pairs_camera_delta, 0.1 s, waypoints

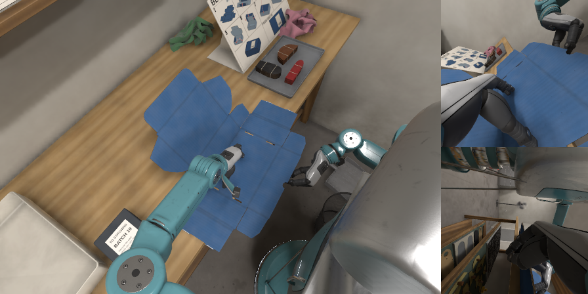R 222 105 852, -77 22 60, -32 68 -66, 0, tips 13 43 123, 22 50 125, 4 50 125. L 42 71 837, 10 46 88, -46 81 -37, 96, tips 15 15 122, 21 -104 125, 4 -105 125. Base. Camera 1628, -8 -49 -87

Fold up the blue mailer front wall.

R: position x=-1 y=-7 z=-11 rotation rx=-0.4 ry=+0.2 rz=+0.3 grip=+1 thumb thumb_x=+1 thumb_y=+1 thumb_z=+0 index index_x=-1 index_y=-2 index_z=+0 middle middle_x=+0 middle_y=+0 middle_z=-1 | L: position x=+1 y=+6 z=+7 rotation rx=-0.5 ry=-0.2 rz=+0.6 thumb thumb_x=+0 thumb_y=-4 thumb_z=+1 index index_x=+0 index_y=-1 index_z=+0 middle middle_x=+0 middle_y=-3 middle_z=+1 | base forward=+0 left=+0 turn_left=+0.0
